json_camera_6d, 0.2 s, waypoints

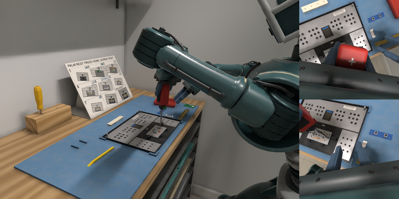R 136 1 1039, -69 70 19, -7 -33 94, 34. L 56 -31 933, -26 72 65, 87 -12 48, 42. Base. Camera 458, 5 -94 -33
{"right": {"position": [0.136, 0.001, 1.039], "rotation": [-0.717, -0.638, -0.281, -0.074, -0.332, 0.940], "gripper": 0.034}, "left": {"position": [0.056, -0.031, 0.933], "rotation": [-0.420, -0.686, 0.594, 0.870, -0.120, 0.478], "gripper": 0.042}, "base": [0.000, 0.000, 0.000]}

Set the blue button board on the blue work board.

{"right": {"position": [0.136, 0.000, 1.039], "rotation": [-0.717, -0.638, -0.282, -0.074, -0.332, 0.940], "gripper": 0.034}, "left": {"position": [0.055, -0.023, 0.936], "rotation": [-0.422, -0.686, 0.593, 0.870, -0.121, 0.478], "gripper": 0.032}, "base": [0.000, 0.000, 0.000]}
